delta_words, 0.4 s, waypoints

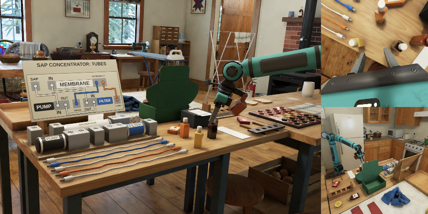R 249 371 1379, -30 95 7, 23 0 97, 52. Base. Camera 495, 1 24 97, 100 -5 0

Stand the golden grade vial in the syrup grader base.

R left 22 up 2 near 18 ccw 29 tipright 1 B500500500
